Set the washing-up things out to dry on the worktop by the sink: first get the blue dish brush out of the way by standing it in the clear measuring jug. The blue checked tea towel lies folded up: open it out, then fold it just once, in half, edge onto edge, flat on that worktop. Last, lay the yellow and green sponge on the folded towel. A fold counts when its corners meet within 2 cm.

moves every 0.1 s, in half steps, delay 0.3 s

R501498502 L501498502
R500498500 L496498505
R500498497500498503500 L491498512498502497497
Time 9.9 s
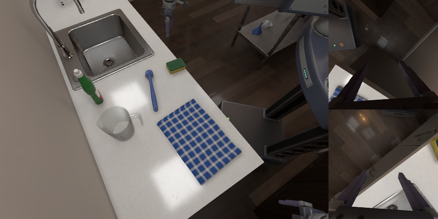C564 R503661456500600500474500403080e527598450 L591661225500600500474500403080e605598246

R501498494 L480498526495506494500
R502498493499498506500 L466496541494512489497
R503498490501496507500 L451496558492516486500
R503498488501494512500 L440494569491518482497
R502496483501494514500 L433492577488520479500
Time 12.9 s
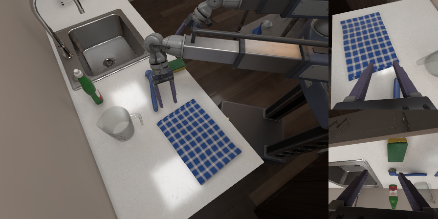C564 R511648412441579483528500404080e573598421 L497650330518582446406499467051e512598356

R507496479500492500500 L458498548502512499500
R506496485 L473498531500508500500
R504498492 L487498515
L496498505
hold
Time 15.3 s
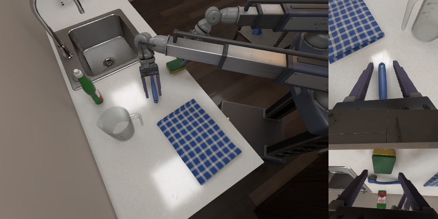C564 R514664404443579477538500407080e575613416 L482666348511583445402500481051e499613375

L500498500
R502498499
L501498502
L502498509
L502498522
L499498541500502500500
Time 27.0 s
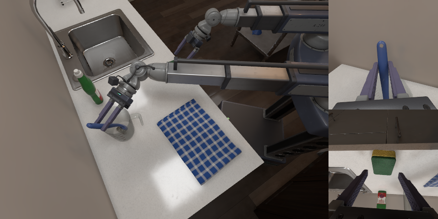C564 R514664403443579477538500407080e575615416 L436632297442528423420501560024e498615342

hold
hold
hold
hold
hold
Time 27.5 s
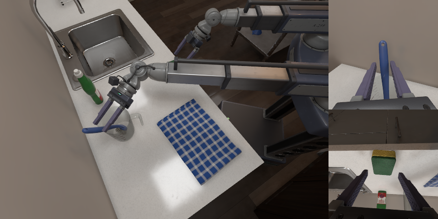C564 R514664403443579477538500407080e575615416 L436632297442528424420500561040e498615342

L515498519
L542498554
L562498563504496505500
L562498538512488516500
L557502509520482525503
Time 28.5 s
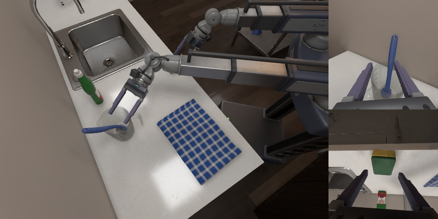C564 R514664403443579477538500407080e575615416 L453633306446529421416479549055e510615351

L542510502522482526500
L539512505522482526500
L536514507524482527500
L533516507524482527500
L531518507525482526503
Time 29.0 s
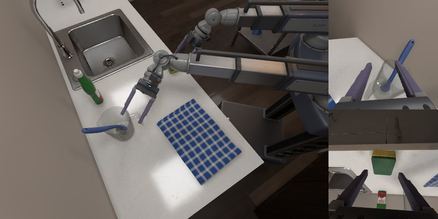C564 R514664403443579477538500407080e575615416 L464636306452534419418451528060e518615352

L529520508525482526500
L527522509527482525504
L527522509526482523500
L529524508526480523505
L530524509527480522500
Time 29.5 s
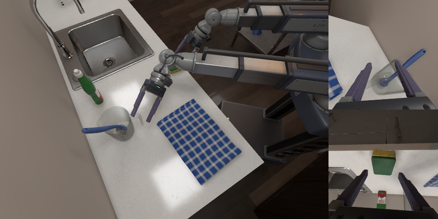C564 R514664403443579477538500407080e575615416 L472640308456541420429430503060e523615353

L530526509528480524500
L532524508528482524500
L532524508527482522500
L533524507527480522500
L532522508526480523503
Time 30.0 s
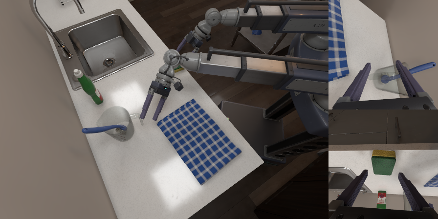C564 R514664403443579477538500407080e575615416 L479647310460551424446420474065e528615353

L533520507527480525500
L533516510525482526505
L532512508524482527500
L530508509522482528500
L529504508522484528500
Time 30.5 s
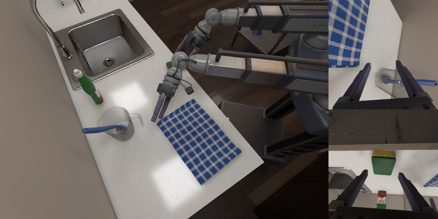C564 R514664403443579477538500407080e575615416 L487653312461561431469420448065e535615351

L527502509521484530500
L528500506521484530500
L526500508521484530500
L529500508523484530500
L527502509524484527500
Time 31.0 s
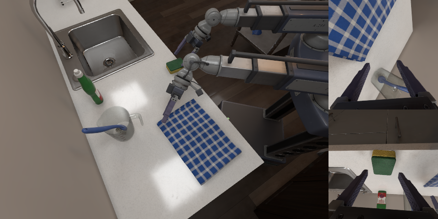C564 R514664403443579477538500407080e575615416 L494654314456563437498429430070e545615349

L530506509527484525500
L529512511529484521500
L530518509531482517500
L530526509534482511500
L531530511536482507500
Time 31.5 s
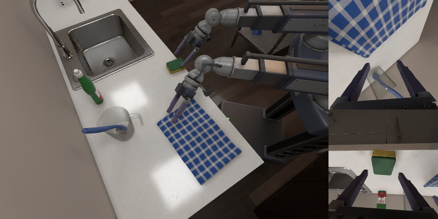C564 R514664403443579477538500407080e575615416 L501656316449565444523448418070e556615347

L531534511535482503500
L531534511534480499500
L529534511535480496500
L529534511536480495500
L527528509532482493500
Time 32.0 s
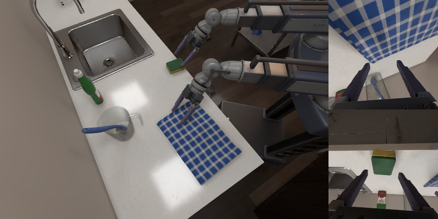C564 R514664403443579477538500407080e575615416 L508663318452576457540475412070e563615342

L525524509528484494500
L519516508521488494500
L512510506514492495500
L507504502
hold
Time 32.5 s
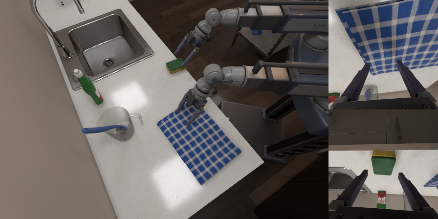C564 R514664403443579477538500407080e575615416 L515670321462588473554497416070e564615336

L503498500500500500500
hold
hold
hold
hold
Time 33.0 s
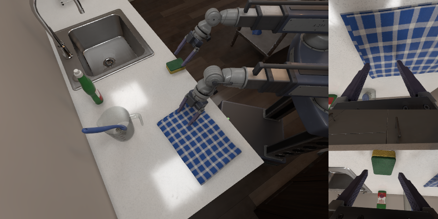C564 R514664403443579477538500407080e575615416 L516671321464590476556499417070e564615334

R498502501502500499500 L500498500
R497508500504500495500
R494516499506500488500
R492524499509500483500
R492530499512500476500
R494534499514500469500
R496534498514500466500
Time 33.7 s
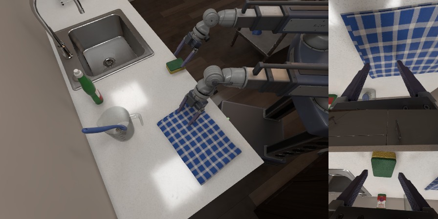C564 R513666403447582479538501407080e572615415 L516671321464590476555499417070e564615335

R497528500513500467500
R500522500511500471500
R500514500509500475500
R500508500506500482500
R500504500504500489500
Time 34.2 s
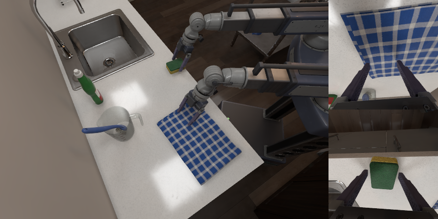C564 R512674403471595489538501408080e557615410 L516671321464590476555499417070e564615335

hold
hold
hold
R501498502500500500497
hold
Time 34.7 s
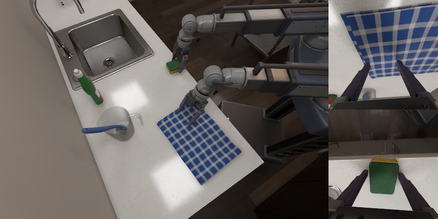C564 R512676403482598493538500408080e548615408 L516671321464590476555499417070e564615335

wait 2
R500498500498500501497
hold
R501498502500500500497
hold
R502498499500500500497
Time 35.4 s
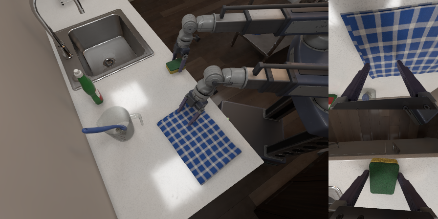C564 R512676403482598493538500408074e548615408 L516671321464590476555499417070e564615335

R502498499
R500498500500500500497
hold
R501498502500500500497
hold
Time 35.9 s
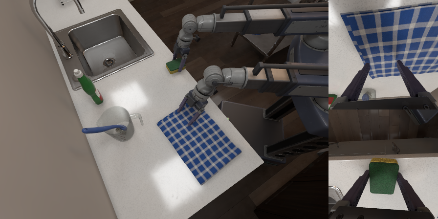C564 R512676403482598492538500408068e548615408 L516671321464590476555499417070e564615335

R501498502500500500497
R500498500
R500498500500500500497
hold
R503498500500500500497
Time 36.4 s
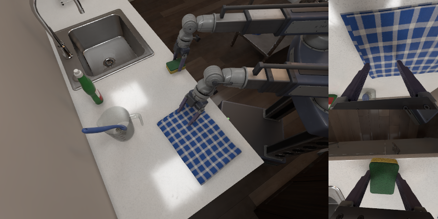C564 R512676403482598493538500408060e548615408 L516671321464590476555499417070e564615335

hold
hold
R500498500
hold
hold
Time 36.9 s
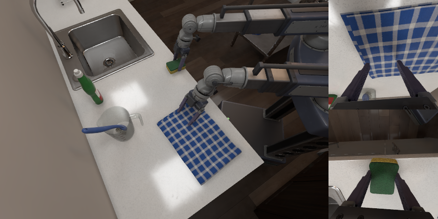C564 R512676403482598493538500408056e548615408 L516671321464590476555499417070e564615335

hold
R500496500498500504500
R501494502496500508497
R501490504494500515496
R496486508492500519508
R487480523488500524497
R476476541488500527500
R465480563492500522500
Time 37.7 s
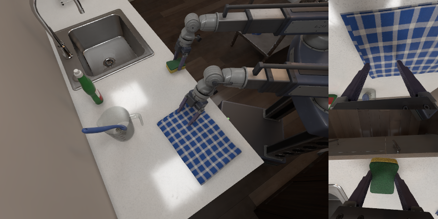C564 R512675403475596490538500408053e551615409 L516671321464590476555499417070e564615335

R455488576
R450496582
R450502582502500496500
R455510576506500488500
R460516566510500480500
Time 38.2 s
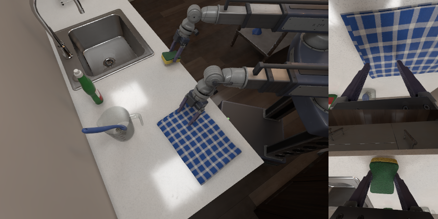C564 R504671417461590484538500408052e555615422 L516671321464590476555499417070e564615334

R473518544510500477500
R486514524510500477500
R497510510509500483500
R501504502506500488500
hold
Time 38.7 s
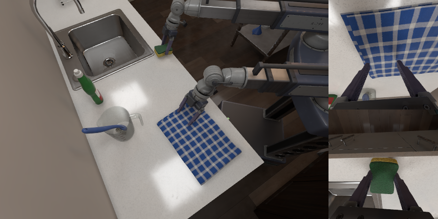C564 R494675432473596489539500408052e537615435 L516671321464590476555499417070e564615334

hold
hold
R501498502
R501498502500500500528
hold
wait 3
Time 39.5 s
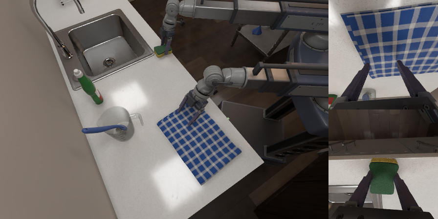C564 R494676433481598492539500408052e531615434 L516671321464590476555499417070e564615335

hold
hold
hold
hold
hold
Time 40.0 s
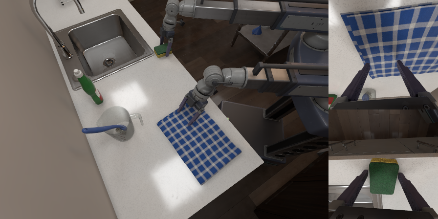C564 R494676433481598492539500408080e531615434 L516671321464590476555499417070e564615334

R502496499500500503500
R502494499498500507500
R500492500495500514500
R501486502494500518500
R501480502490500526500
R503472500488500530500
R503466500486500534500
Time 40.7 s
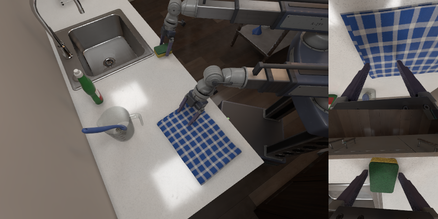C564 R494675433475596490539501408080e534615435 L516671321464590476555499417070e564615335

R504462502486500534488
R517464512485500527500
R534470521485498519480
R548484529486496508500
R552494531489496499500
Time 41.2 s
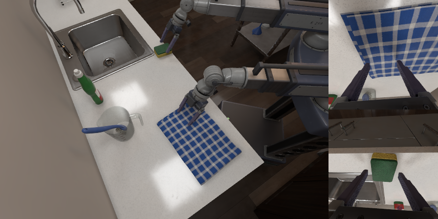C564 R494668433451585480538501408080e548615439 L516671321464590476555499417070e564615335

R541500524494498495500
R528500514495498496500
R515500506
hold
hold
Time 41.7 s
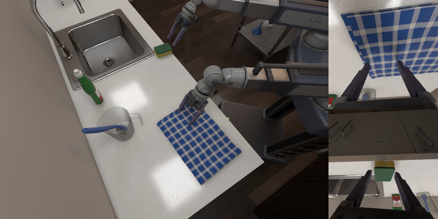C564 R505665440449581472540494409060e560615449 L516671321464590476555499417070e564615334

hold
L500502500503500498500
L500506500506500495500
L500512500509500488500
L501514502512500483500
L500516503512500480500
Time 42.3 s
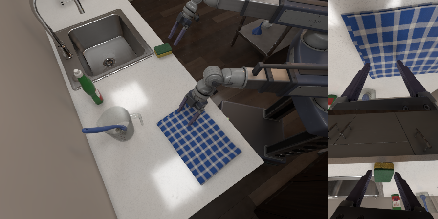C564 R506665440449581471541492409060e562615450 L516672321465591477555500417070e563615334

L500514503512500480500
L501510502511500484500
L501504502507500489500
hold
hold
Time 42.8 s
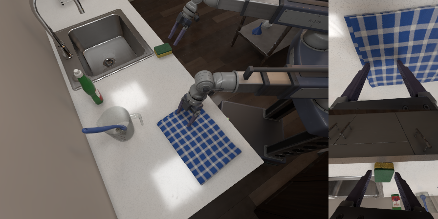C564 R506666440449581471541492409060e562615450 L516675322479597486556500417070e555615330

L502498499
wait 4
L500500500
R500502500 L500502500
R500504500 L501504502
R500504500 L501504502
R502506499 L500506500
